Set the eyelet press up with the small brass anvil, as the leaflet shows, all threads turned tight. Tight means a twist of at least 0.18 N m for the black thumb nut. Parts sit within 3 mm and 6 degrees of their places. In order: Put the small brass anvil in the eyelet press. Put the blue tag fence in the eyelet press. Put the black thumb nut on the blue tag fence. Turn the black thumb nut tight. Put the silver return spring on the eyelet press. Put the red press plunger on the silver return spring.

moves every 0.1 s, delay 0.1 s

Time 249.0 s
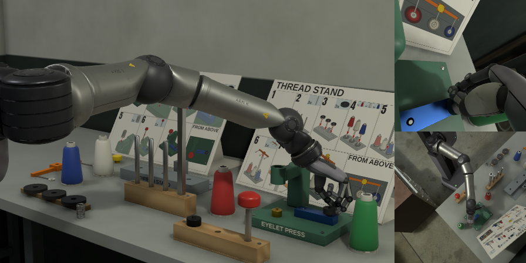C511 R570601554501600501600499494000t525546597i518547604m504553606r492536546e477532534

Rt494505497i499492497m500484493r500500501
Rt493494501i499500500m500492496r500499503
Rt493478506i501511502m501504499r500498506
Rt492469507i501518503m500509500r500500506
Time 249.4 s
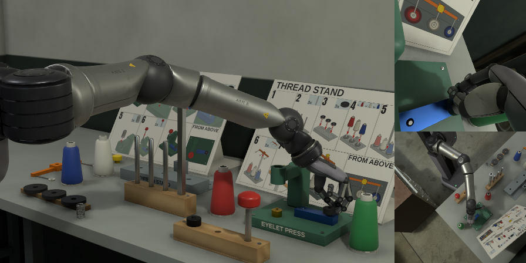C511 R570601555501600501600499494000t524544597i518547604m506554606r492536548e477532534

Rt491472505i501518502m499509499r500498506
Rt490479502i501509500m499506499r500499504
Rt495493501i500502500m500503500
Rt498500501i500499500m500500501
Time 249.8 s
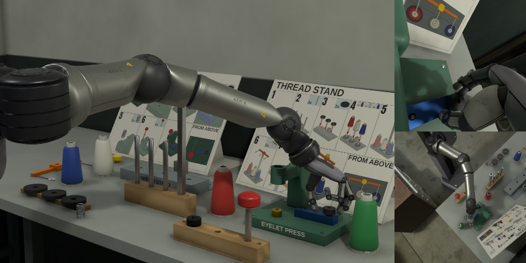C511 R569601554500600501600500494038t513513603i519565606m505564605r492534555e477532535

Ri500499500
Rm500499500
Rt500502501i501499499
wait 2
R499492497499502500500t500499500i500502500m500502500
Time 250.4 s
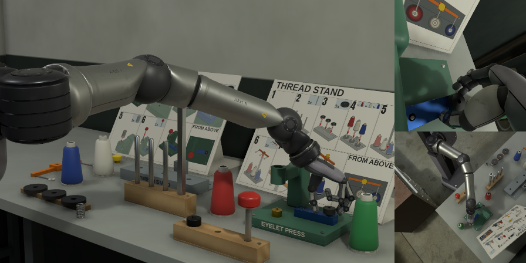C511 R569601554500600501600500494034t513515605i520563606m505563605r492534556e477532534

R499483495t500501500i499500500m500499500
R495469496499500500500i500499500m500499500
R488457498499497500500t500501500i500499500
R476452501499490500500
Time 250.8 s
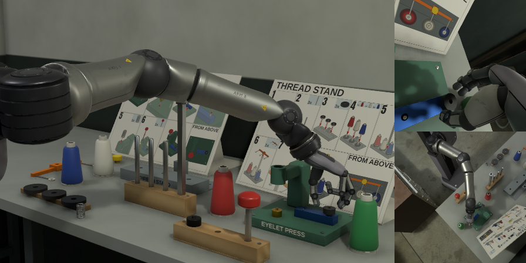C511 R569595553500600500600500493034t513516605i520563605m505563605r492534556e476530535

R465453503498483500500
R458460504497478500500
R456467504496475500500e470447493
R456474504496474500500
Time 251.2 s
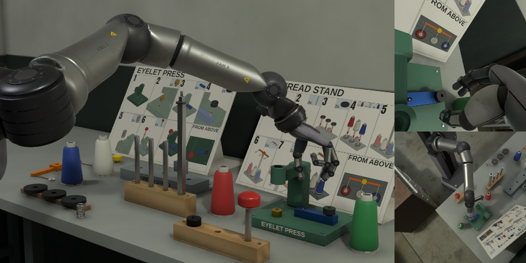C511 R559581554501600498599499510033t513516605i520563605m505562605r492534556e468514535

R456479505496474500500
R456482505497474499500
R455483505497474499500
R454485505497474499500
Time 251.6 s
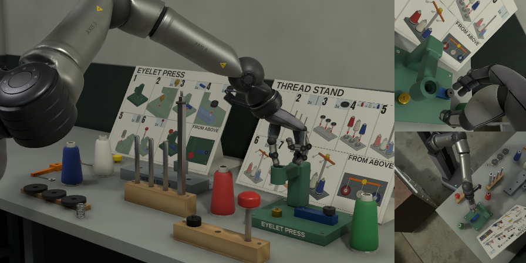C511 R545575556502600495593500538033t513516605i520563605m505562605r492534556e461498531

R453487505497474499500
R452490505497474498500
R452491505497474498500
R452493505497474498500
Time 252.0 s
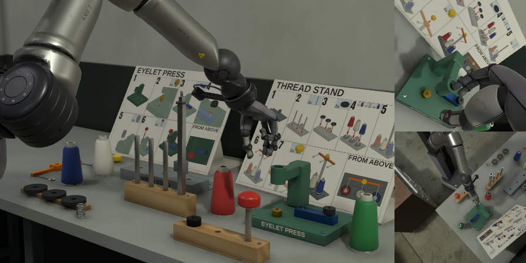C511 R531571557506600493578500562033t513516605i520563605m505562605r492534556e458484520

R452494506497474498500
R451495506498474498500
R451497506498474497500
R451498506499474497500
